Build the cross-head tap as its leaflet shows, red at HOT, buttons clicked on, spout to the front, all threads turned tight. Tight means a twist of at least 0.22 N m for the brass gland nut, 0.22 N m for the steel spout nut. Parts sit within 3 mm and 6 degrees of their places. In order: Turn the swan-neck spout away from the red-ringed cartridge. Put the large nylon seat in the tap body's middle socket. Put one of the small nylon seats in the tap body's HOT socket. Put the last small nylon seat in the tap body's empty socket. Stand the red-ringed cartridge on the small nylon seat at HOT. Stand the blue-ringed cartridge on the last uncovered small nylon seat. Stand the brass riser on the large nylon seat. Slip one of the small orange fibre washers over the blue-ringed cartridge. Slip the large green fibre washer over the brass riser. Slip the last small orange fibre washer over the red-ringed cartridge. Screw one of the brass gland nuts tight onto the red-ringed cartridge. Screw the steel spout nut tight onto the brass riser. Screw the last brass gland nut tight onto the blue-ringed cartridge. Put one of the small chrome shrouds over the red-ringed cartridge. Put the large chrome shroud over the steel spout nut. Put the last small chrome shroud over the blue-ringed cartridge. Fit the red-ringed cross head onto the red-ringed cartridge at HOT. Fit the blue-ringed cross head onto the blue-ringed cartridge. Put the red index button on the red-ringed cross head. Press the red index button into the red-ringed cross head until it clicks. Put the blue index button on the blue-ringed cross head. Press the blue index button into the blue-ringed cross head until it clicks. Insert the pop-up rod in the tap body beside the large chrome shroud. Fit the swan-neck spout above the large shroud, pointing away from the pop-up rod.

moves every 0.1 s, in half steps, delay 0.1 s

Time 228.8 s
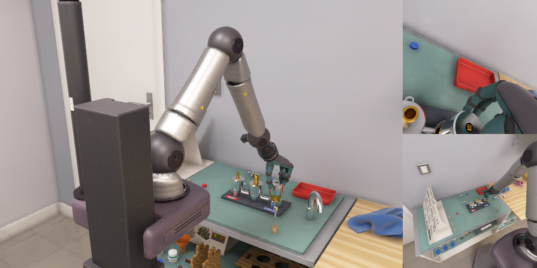C519 R568655562500600499582500557042t515517624i524574625m506575625r489543556l478542551e516524514

R499526498t500499500i500501500m500501500
Rt499497500i500503500m500503500
Rt499496500i500505500m500505500
Rt500494500i500508500m500508500r500498504l500499504
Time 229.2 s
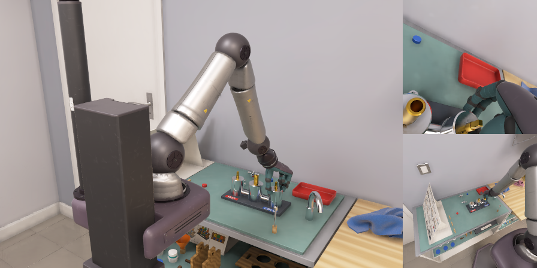C519 R568660562500600500582500557048t515514624i524577625m506577625r489543556l478542551e521528515

Rt500496500i500506500m500505500r500499503l500499503
Rt500498500i500503500r500498506l501498506
Rr500499504l501500503
R499490498r500500504l500500503
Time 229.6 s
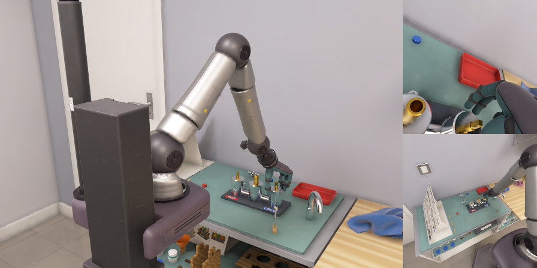C519 R568660562500600500582500557058t515510624i524583626m506583625r490541561l478539556e521528515

R499474498t500501500r500500502l500500502
R499452498r500500502
R499432498r500500502l501500501
R497428499l501500501
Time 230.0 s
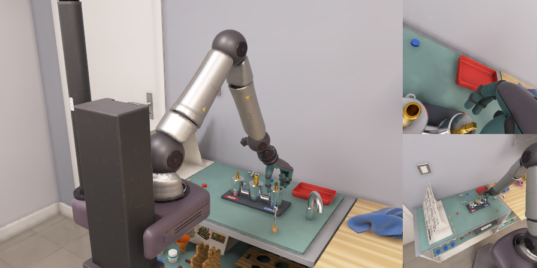C519 R568655562500600500582500557058t515510624i524583626m506583625r490541564l478540558e519526515

R499434498r500499501
R499454498
R499474498
hold
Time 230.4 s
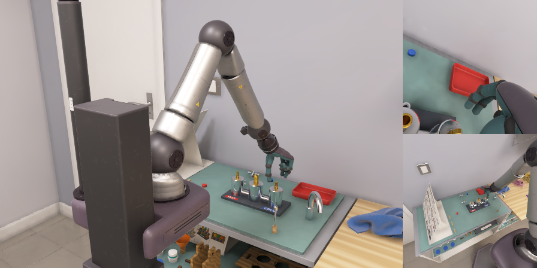C519 R568645562500600500582500557058t515510624i524583626m506583625r490540566l479540559e510520513

hold
hold
hold
Rt500497501i499503501m499495498
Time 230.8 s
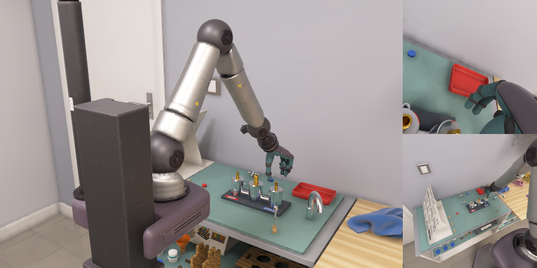C519 R567645562500600500582500557058t515510624i524583626m506583625r490540566l479540559e509519513

Rt500491501i496511501m499482489
Rt500484500i494515500m499464469
Rt500482498i494517497m500469461
Rt500487498i495510497m501484465
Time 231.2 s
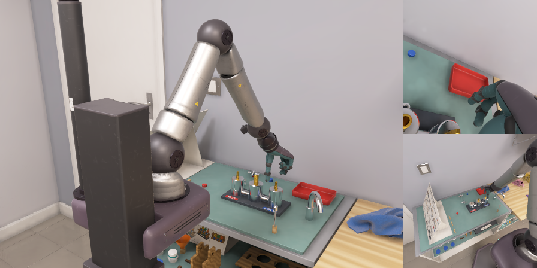C519 R567645562500600500582500557063t515497625i519598626m505552602r490540566l479540559e509519513

Ri497505498m501496481
Rm501499492
hold
Rm500500499
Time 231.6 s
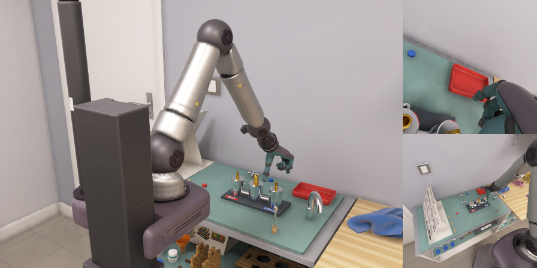C519 R567645562500600500582500557071t515488623i515605624m506543575r490540566l479540559e509519513

hold
hold
hold
hold
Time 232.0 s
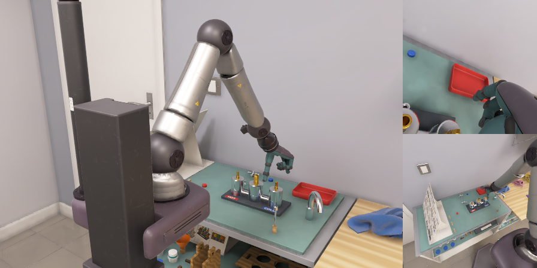C519 R567645562500600500582500557072t515488623i515605624m506544575r490540566l479540559e509519513

R498478510500502500500t500508502i500493502
R496462524500504500500t500517502i500482502
R490470563500510500500t500515501
R484494595500516500500t500510500i500489500
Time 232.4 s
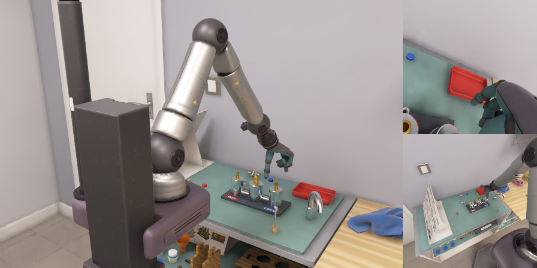C519 R567641564500600500583500556053t515500625i515592626m506544575r490540566l479540559e505519515

R480520623500518500500t500509499i500490499
R478532638499520498500t500511500i500489500
R477534640501520497500t500511500i500489500
R475536641501522497500t500510500i500495500
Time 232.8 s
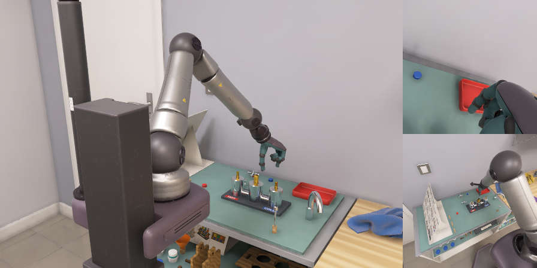C519 R565645583499600499589501546033t515513625i515578625m506544575r490540566l479540559e487529536

R477536640501522497500t500499500
R477538640502522499500t500503499i500493499m500500499
R477538640502520499500t501500500i500499500
R476540638502520499500t501508499i501494499m500500499r500500499l500500499
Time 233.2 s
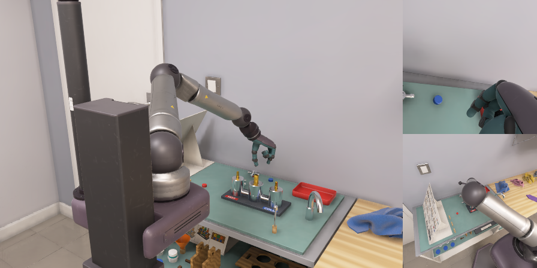C519 R561651607500600500594500535024t515518624i515571625m506543574r490540566l479540559e470554554

R477550631500520500500t500502500i500502500m500500501r500500501l500499500
R480560619500518500500t500504500i500496500m499500500r501500500
R486566585500514500500t499499501i499503501m500500501r500500501
R491564551502508499500
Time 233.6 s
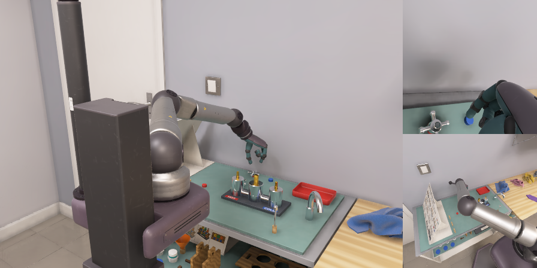C519 R557659629500600499597500525019t515522624i516570625m506543574r490540566l478539559e469578561

R496546520
R498524505
R500506500
hold
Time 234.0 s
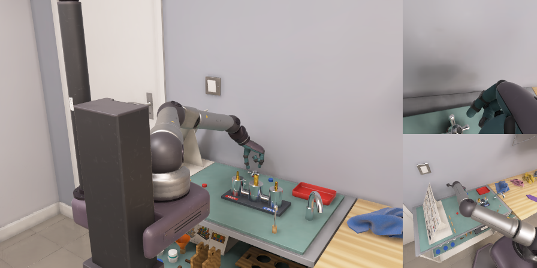C519 R557667633500600500597500522022t515521625i515573626m506543575r490540566l478539559e472588562

hold
hold
hold
hold
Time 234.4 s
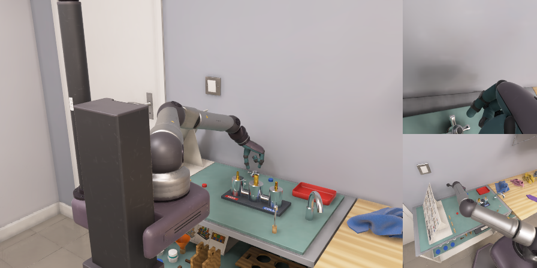C519 R557667633500600500597500522022t515521625i515573626m506543575r490540566l478539559e473588562

R501496497
hold
hold
hold
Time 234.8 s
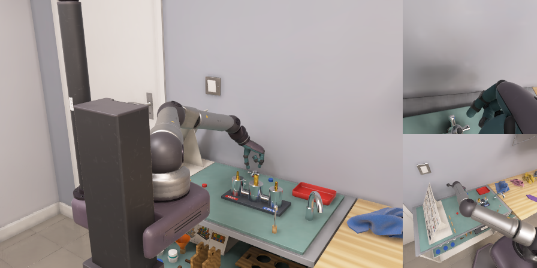C519 R557666633500600500597500522022t515521625i515573626m506543575r490540566l478539559e473588562

R501514497
R501532497t500507500i500494500
R500544496
R498544496t500507500i500493500e504538498
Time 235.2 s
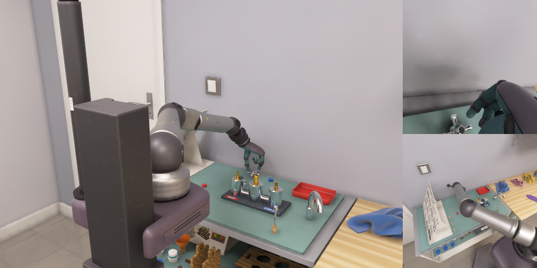C519 R557670633500600500597500522017t515524625i515570626m506543574r490540566l478539559e473589562

R498530496t500506500i500494500
R499518498t500505500i500494500
Rt500506500i500493500
R501502497t501505498i501495498m500500499
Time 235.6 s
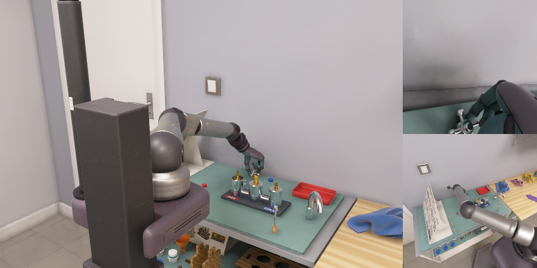C519 R557674633500600500597500522009t515530625i515564626m506543575r490540566l478539559e473594562

Rt502510496i502490496m500500497r500501498l501501498
Rt502516495i503485495r500500497
Rm500500497r500500497l501501497
Rm500500497r500500497
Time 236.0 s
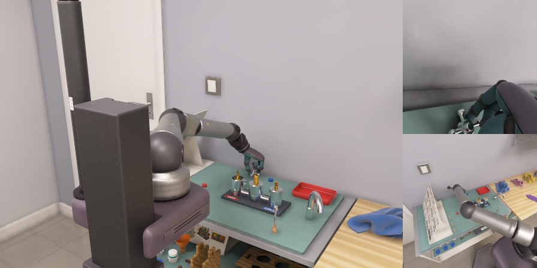C519 R557675633500600500597500522007t515531624i516563625m506544572r490540564l479540557e474594562

Rm500500497r500500497l500500498
Rt501513496i501488496m500500497r500500497l500500498
R499496498t501507498i500494498m500500497r500500497l500500498
R499492498m500500497r500501497l500501498
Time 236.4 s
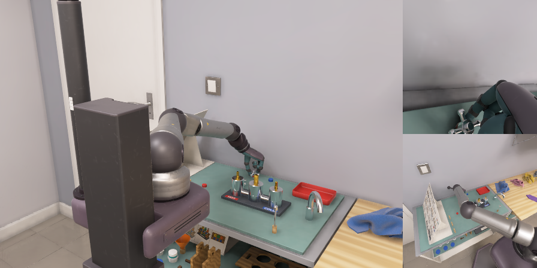C519 R557675633500600500597500522007t515531625i516563626m506544568r490540560l479540554e474594562

R499478494m500500497
R497458488500502500500m500501498r500501499l500501499
R487442469
R473434440500502500500
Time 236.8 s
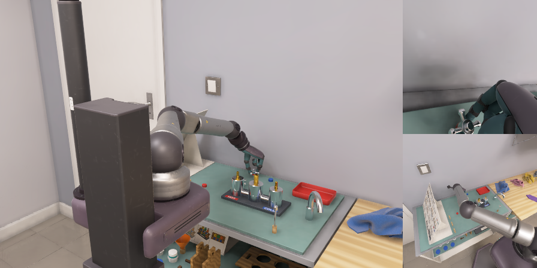C519 R556671632500600500598500522008t515531624i515564626m507544565r490541558l478541553e473592562

R460432413500504500500t501509498i501491498r500501499
R452434397t501510497i501489497m500500499l500500499
R448436389500504500500t501512497i502488497r500501498e410408471
R449436387t501513496i502486496e415412463
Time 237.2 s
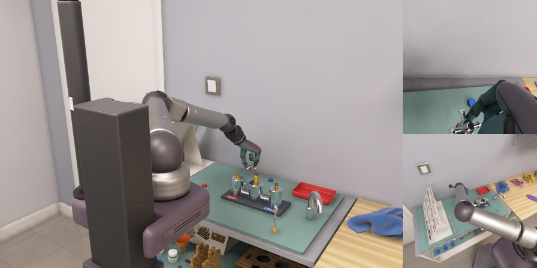C519 R550660619500600500598500520008t515531624i515563626m507545564r490542557l478541552e460578560

R447436388498504501500t501514496i502485495m500500499l500501499e421414456
R447434388498504501500i502485495r499501499
R448436389498504501500
R452438392498504501500
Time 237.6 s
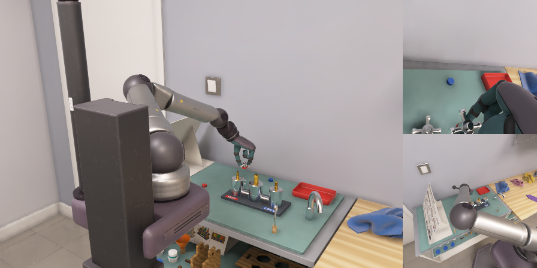C519 R541650601500600500598500518007t516531624i515563626m507545563r490543556l478542551e447563553

R459454407
R470482430
R482504458500502500500
R492510479
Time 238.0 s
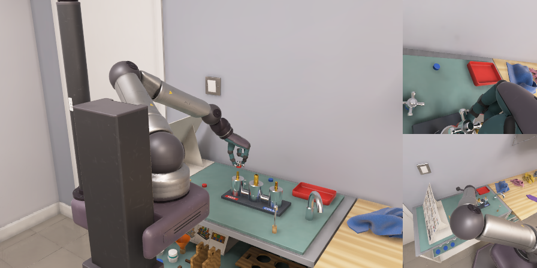C519 R535644587500600500599500517007t516531624i515563626m507545563r489543556l478542551e439551545

R497504490
hold
hold
hold
